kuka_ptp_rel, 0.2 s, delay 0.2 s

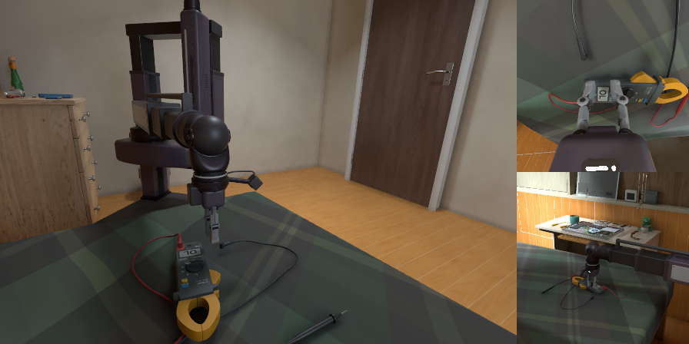R joints -46 111 111 -1 -88 -84, 541 510 66, 3 2 -100, 76 65 3, 22. Torso joints 241. Camera 961 713 330, -93 -24 -28, -26 97 3

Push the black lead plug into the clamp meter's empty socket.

PTP_REL {A1 -0.60, A2 -2.2, A3 -2.2, A4 -0.03, A5 -0.04, A6 -0.07}
